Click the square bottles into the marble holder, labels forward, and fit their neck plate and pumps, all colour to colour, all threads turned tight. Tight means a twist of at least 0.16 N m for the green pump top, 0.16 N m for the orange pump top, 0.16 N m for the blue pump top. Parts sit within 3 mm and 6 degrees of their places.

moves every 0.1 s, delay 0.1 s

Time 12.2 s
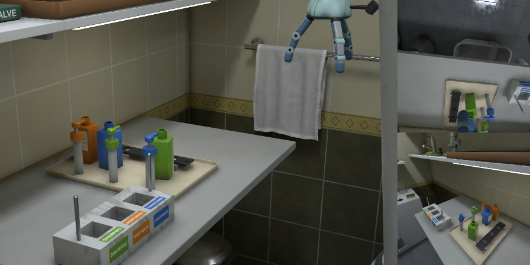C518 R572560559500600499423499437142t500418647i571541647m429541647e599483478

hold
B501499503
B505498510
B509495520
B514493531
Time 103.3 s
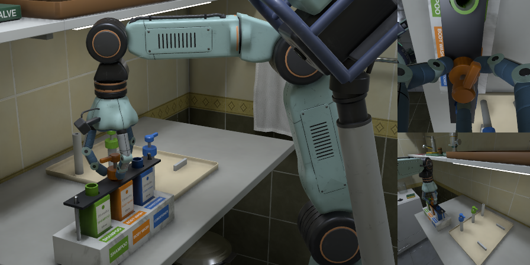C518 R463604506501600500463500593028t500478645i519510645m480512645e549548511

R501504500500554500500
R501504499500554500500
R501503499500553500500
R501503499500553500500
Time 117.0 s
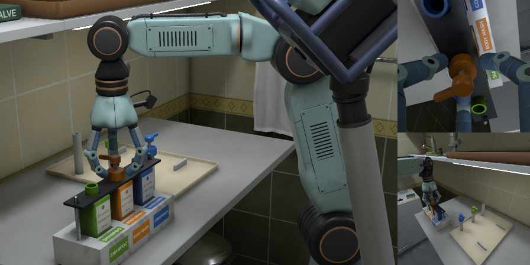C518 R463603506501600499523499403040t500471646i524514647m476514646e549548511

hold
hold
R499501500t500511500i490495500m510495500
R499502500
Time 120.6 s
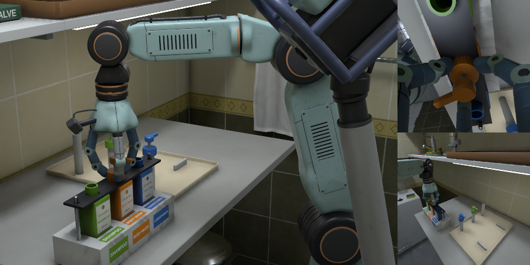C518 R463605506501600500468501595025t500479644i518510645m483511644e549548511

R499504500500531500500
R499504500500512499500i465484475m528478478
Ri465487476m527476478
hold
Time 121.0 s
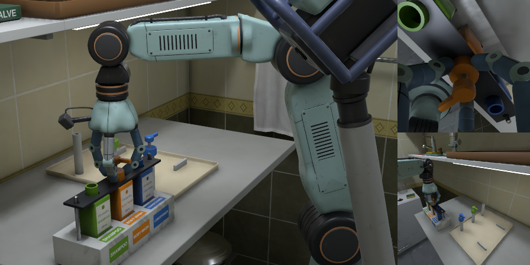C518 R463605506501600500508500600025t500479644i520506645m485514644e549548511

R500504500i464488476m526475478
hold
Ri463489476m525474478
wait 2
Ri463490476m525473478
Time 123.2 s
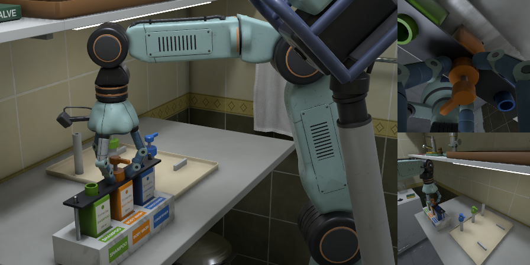C518 R463606506501600500530500595031t500476644i523507644m482515644e549548511

R501481500500499501500
R502473501500497501500t500501500
R501471504500497501500t500499501i501502501m498500501
R497473513501497503500t500497501i502504501m496500501
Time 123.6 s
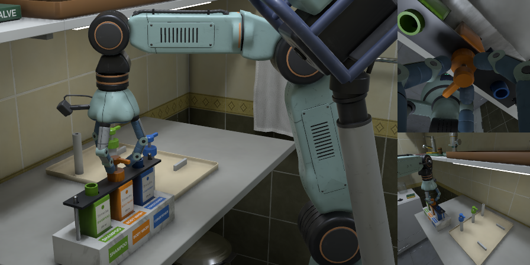C518 R463599506500600500528500596032t500476645i522508645m482515644e550548511

R495477523502498504500i502505502m495499502
R495487534504498505500t500497501i502504501
R495498544505497506500i501503501m497500501
R496504548505497507500
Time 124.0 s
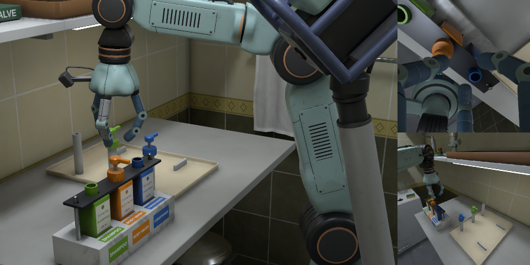C518 R461589516494600502524499597038t500473646i524512646m477514646e550548511

R497503549505498507500
R497502550505498507500
R496502549505497507500
R495502550506497507500t500499500
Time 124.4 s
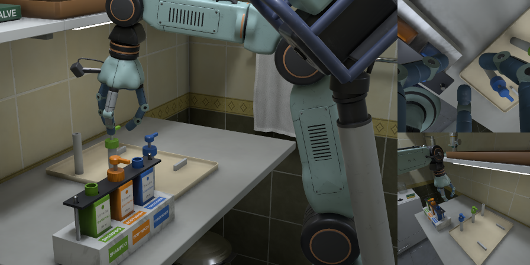C518 R459590537484598508521496598040t500472646i525514647m476515646e552547510

R495503550506498507500
R493505549505497507500
R492508546505497507500
R490514541505497506500
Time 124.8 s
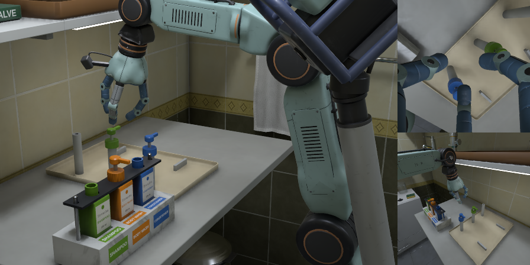C518 R456592562471595514517491598041t500471646i525514647m476515646e548548511

R489519535505497505500
R490519526504498503500
R492516516503498502500
R495510508
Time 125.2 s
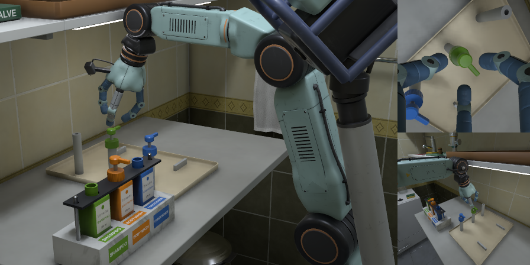C518 R452599575466592518514486598041t500471646i525514647m476515646e545549514

hold
hold
hold
hold
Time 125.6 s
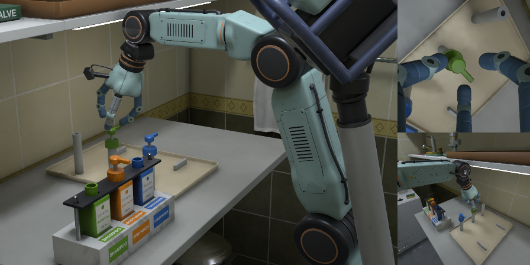C518 R451601577464592519513485598041t500471646i525514647m476515646e544549515

R499505499t500496500i504502500m496502500
R498511499499500500500
R498516500498500499500i503502500
R499519501498500497500
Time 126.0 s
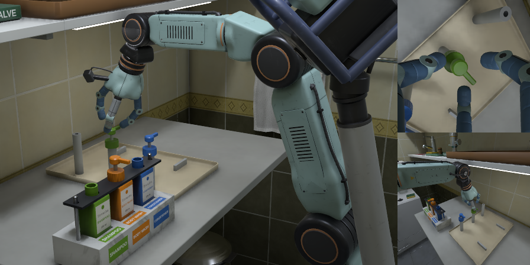C518 R450603577464592518513486598047t500468646i527515647m473516646e543549515

R499520500498500496500
R499520500498500497500
R500516500499500498500
R500511500
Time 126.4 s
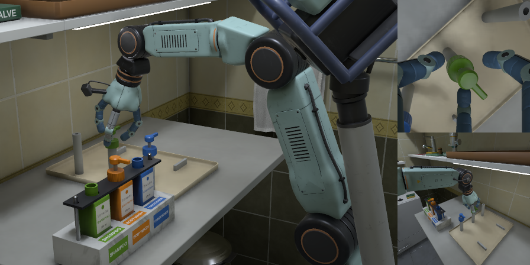C518 R450612577469594515512488599049t500467646i528516647m472517646e541550517

R500506500
hold
hold
hold
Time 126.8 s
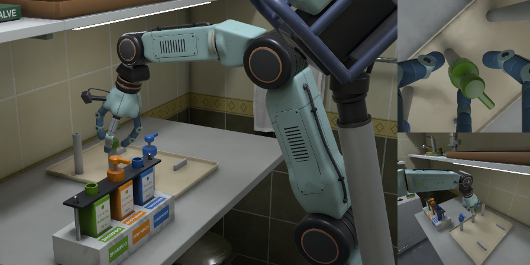C518 R450615577469594515512488599049t500467646i528516647m472517646e540551517

Rt500511500i489494500m510494500
hold
Rt500512500i489494500m510494500
Rt500501499i497498498m502498499
Rt500503498i494496496m505496497
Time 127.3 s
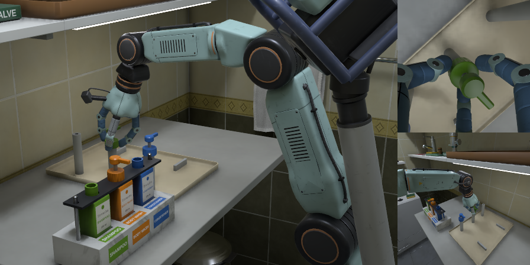C518 R450615577469594515512488599030t500477647i520512648m480512647e540551517

Rt500507496i490494494m510494494
R500496500t500508497
R501488499501500501500i491495496m509496496
R502478499501500503500
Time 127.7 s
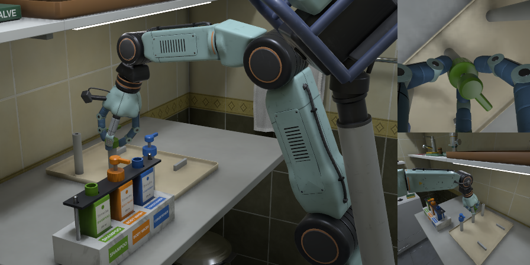C518 R450614577469594515512488599029t500477646i519511646m480511646e540551517

R503468498502500504500
R505462497503500505500m509495496
R509461496505500508500
R509459491505500508500
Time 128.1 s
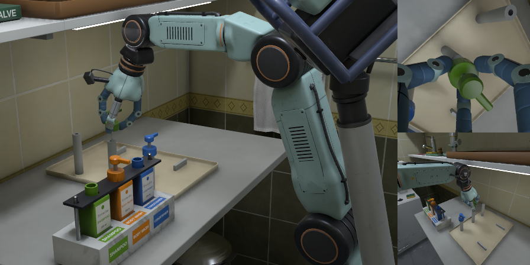C518 R451602576464592518513486598029t500477646i519511646m480512646e544549514

R506456484
R503463475500500499500
R501477464499501497500
R501486456499501497500
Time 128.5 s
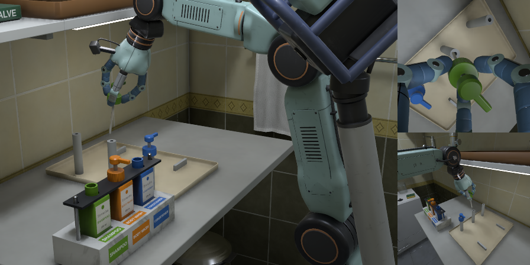C518 R454584569459588522514482597029t500477646i519511646m481512646e551547509

R501491456499501498500
R500494457498502498500
R500495455498503497500
R499496453498504497500
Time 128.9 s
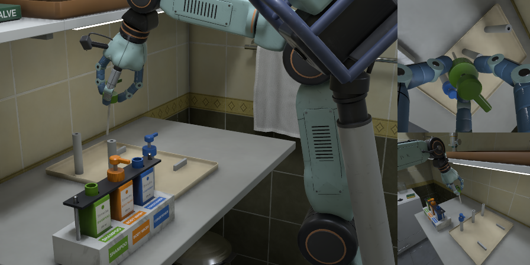C518 R454579547463590522516483597029t500477646i519511646m481512646e557546508

R499496449498504498500
R499496447498504499500
R499497447497505498500
R498499447497505498500i492495497m508494497
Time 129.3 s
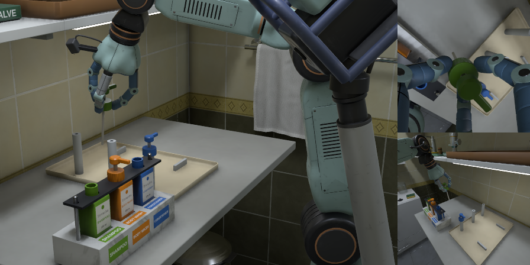C518 R454577528467592523521484596029t500477646i519511646m481512646e558546511

R498500448497505499500
R499500448497505499500
R499501449498505498500
R498502457498504498500
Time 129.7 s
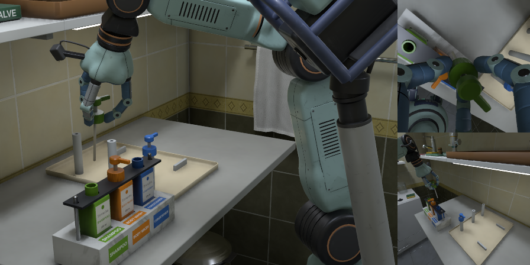C518 R454577504471593522529486595029t500477646i518511646m480511646e552547512

R499503467498503499500
R500502480
R500501492499501500500
hold
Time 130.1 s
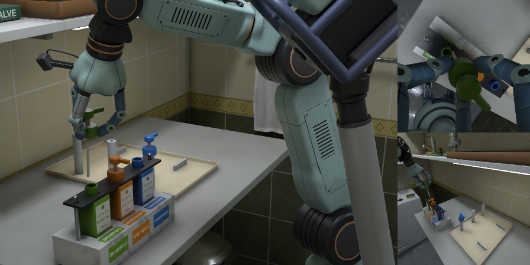C518 R454577489474594522533487594029t500477646i518511646m480511646e545549509

hold
R500500500t500508497i493494497m509495496
R500500500499500498500
R500501501497499496500
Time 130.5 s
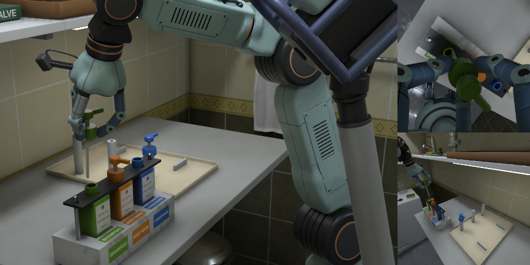C518 R454578489474594522534488593029t500477646i519510646m480511646e545549509

R499507501497499496500
R499515502498500496500
R500522501
R500527500499500499500
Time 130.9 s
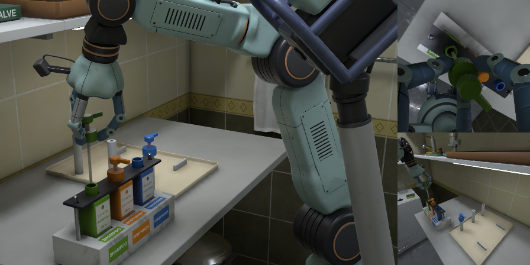C518 R454582489480596518532489594029t500477646i519510646m480511646e544549509

R500528500
R500529500
R500527500
R500520500
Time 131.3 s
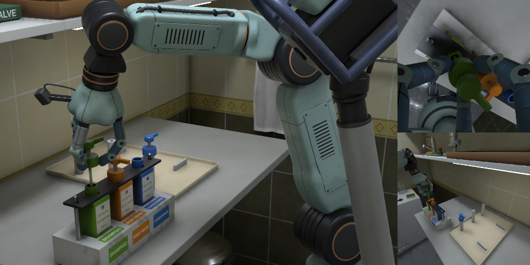C518 R454595489480596518532490594029t500477646i519510646m480511646e547548511

R500513500
hold
hold
hold
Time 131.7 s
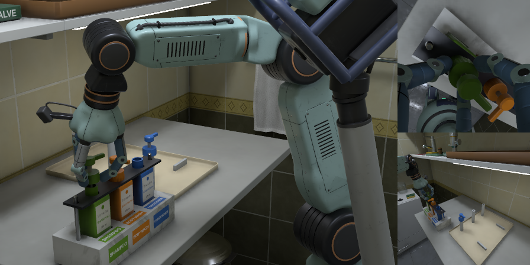C518 R454600489480596518532490594029t500477646i519510646m480511646e547548511

hold
R500502500500500501500i492496497m508493496
R500503499
R501505499500500501500
R500506500
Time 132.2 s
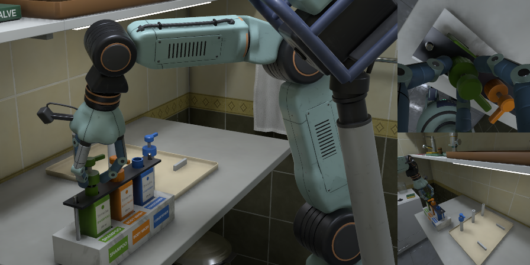C518 R454600489479596517532490594029t500477646i519511646m480511646e548548511

R500507500
R500507500
R500505500
R500503500i494495497m509495496
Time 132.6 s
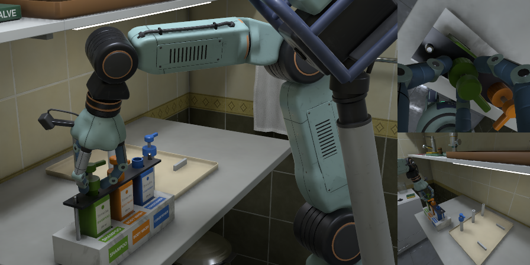C518 R454603489479596518533490594029t500477646i518511646m480511646e548548511

R500502500
Rt500507498i491495496
Ri490494495
hold
Rt500505498i493495497m507496497
Rt500502499i498498499m502499499
Rt500499500i501501500m499500500
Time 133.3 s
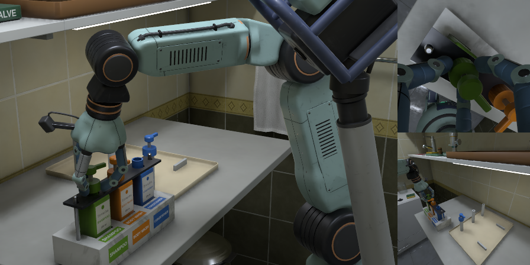C518 R454604489479596517533490594030t500477646i519512646m479512646e548548511

Rt500497500i503502500m497501500
Rt500495500i504502500m496502500
Rt500492500i508504500m493504500
Rt500494500i506503500m495503500
hold
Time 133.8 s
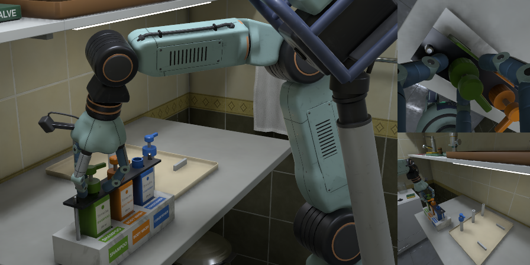C518 R454604489479596517533490594043t500470646i525515646m474515646e548548511

R501497500
R504483500501497499500
R507468499501492497500
R507465498503478493500
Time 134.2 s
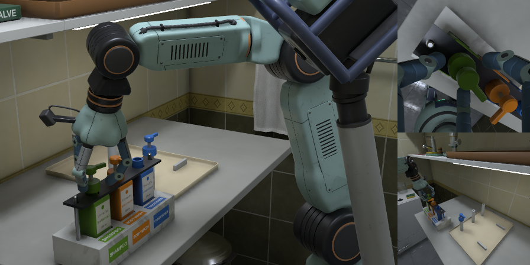C518 R455599489479596517529489595047t500469646i527516646m472516646e549548511

R505470497506462490500
R503480497507454489500
R502488499506452489500
R500495500506452489500
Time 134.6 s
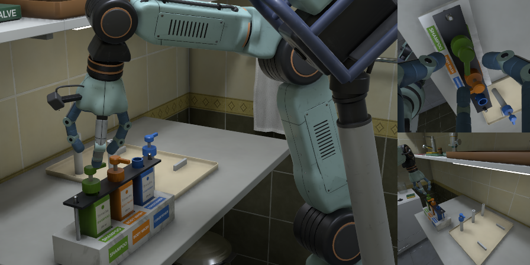C518 R458587488484598514462481591047t500469646i527516646m472516646e546549510

R499498501506451490500
R498499501504452491500
R498500501504450491500
R498501500504450492500
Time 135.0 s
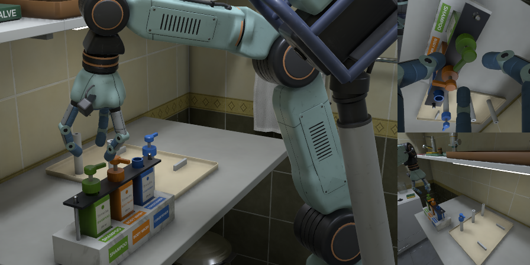C518 R457586488489599511413485548047t500469646i527516646m472516646e543549509

R498502500503449492500
R498502501502449493500
R498503501502450493500
R498504502502450494500
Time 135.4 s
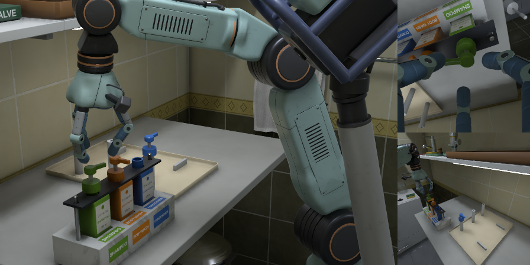C518 R457587488493600507407496463047t500469646i527516646m472516646e540550508

R497504501501450494500
R497503501501450495500
R497504501500449495500
R498504502500450496500
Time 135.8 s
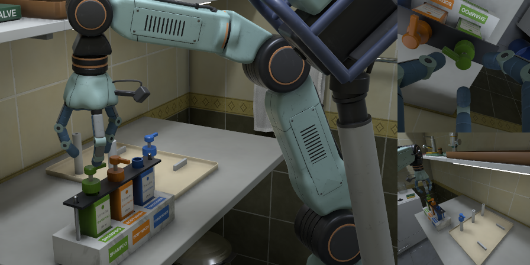C518 R455589489497600504449502414047t500469646i527516646m472516646e538551508

R498504501499450496500
R498504501499454497500
R498505501499462498500
R499512500499470498500
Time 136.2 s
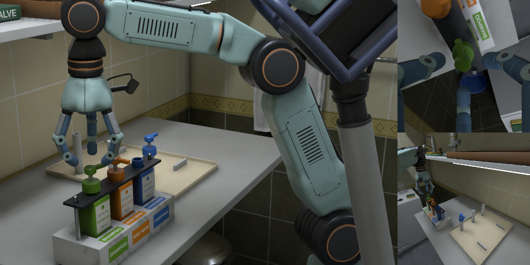C518 R455591489500600501518501402047t500469646i527516646m472516646e536552508

R499520500500478499500
R499523500500483500500
R500520500500486500500
R500515501500490500500
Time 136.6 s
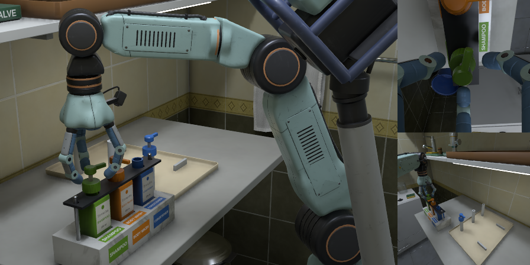C518 R454599489501600500549499413047t500469646i527516646m472516646e537552508

R500509500500495501500
R501504500
R500501500500499500500
hold
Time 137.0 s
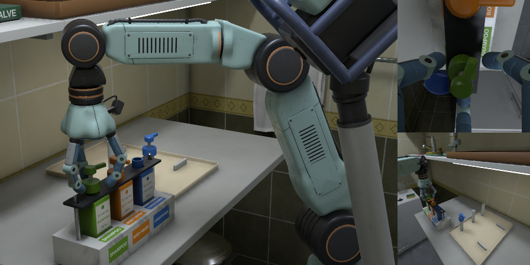C518 R455602489501600500555500416047t500469646i527516646m472516646e538551509

hold
Rt500505500i496497500m504498500
Rt500511500i490494500m510495500
Rt500511500m510495500
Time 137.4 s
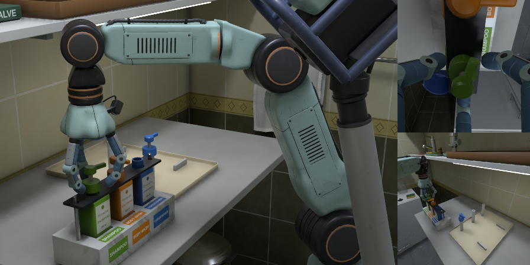C518 R454602489501600500555500417042t500471646i525515646m474515646e538551509

Rt500510500i491495500m509495500
Rt500501499i498499499m502499499
Rt500504497i495497496m505496496
Rt500507495i492495494m509494494
R500501500t500507497i493495496m508495496
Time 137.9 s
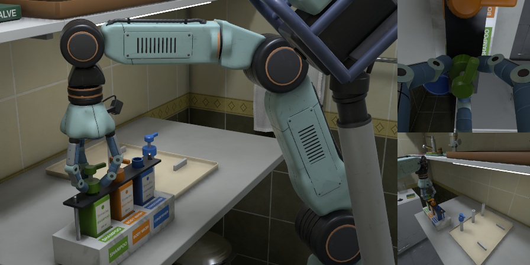C518 R454602489501600500555500417029t500477646i519511646m480512646e538551509

R500501500500501500500t500505498i495497498m505496498
R500501500t500504499i497498499m503497499
R499502500
R499503500m504497498
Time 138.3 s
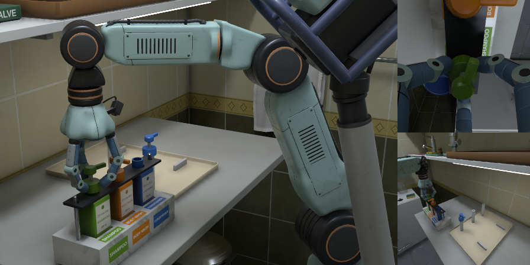C518 R454603489501600500555500416029t500477646i519511645m480512646e538551509

R500503500t500504498i496497498m504496498
R500503500t500505498i494496498m505496498
R500503500500504500500t500506498i493496497m506495497
R500503500500523500500t500506498m507495497
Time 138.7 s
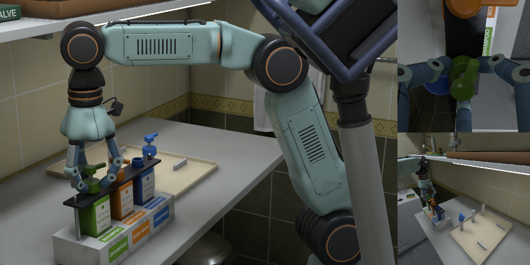C518 R454603489501600500554500416028t500477645i519511645m481511645e538551509

R500503500500543500500
R499503500501552500500
R499504500501554500500
R500504500500555500500
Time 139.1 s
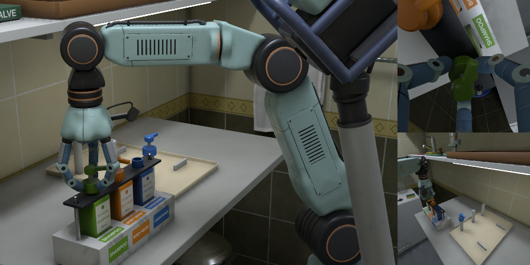C518 R454603489501600501493501400028t500478645i519510645m481511645e538551508

R500504501500554501500
R500504501500555501500
R500504500500555500500
R500504500500555500500m506493497
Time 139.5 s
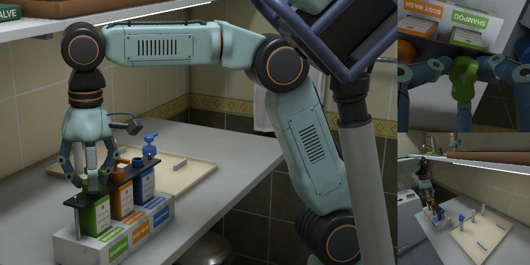C518 R454604489501600501423501437028t500478645i519511645m481512645e538551509

R500504500500554500500
R500504501500556500500
R500504501500555500500
R500504500500555500500
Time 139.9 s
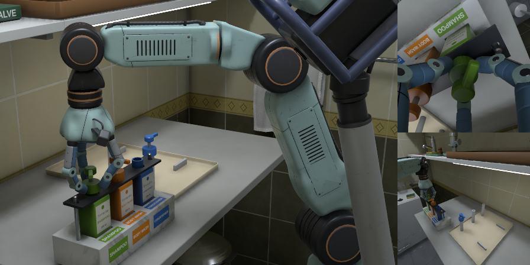C518 R454604489501600500401501513028t500478645i519511645m481511645e538551508

R500504500500555500500
R500504500501556500500
R501504500501556500500
R501504500500555501500
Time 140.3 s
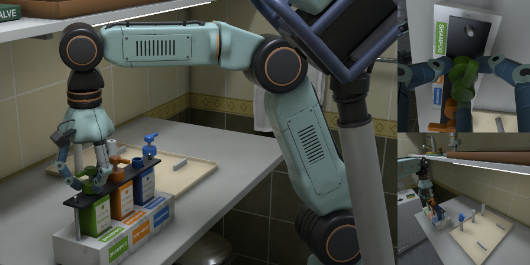C518 R454604489501600501442500582028t500478645i519511645m481511645e537551508

R500504500500555501500
R500504500500555500500
R500504500500555500500
R500504500500554500500
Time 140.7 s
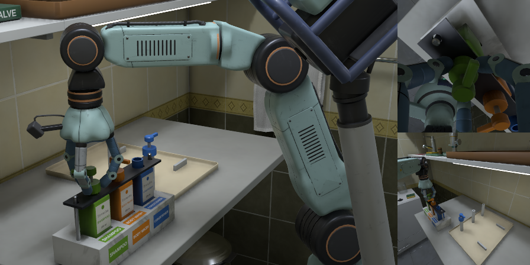C518 R454604489501600500521500598028t500478645i519511645m481511645e538551509

R500504500501553500500
R500504499501546500500
R500504499500538500500
R500503500500522500500
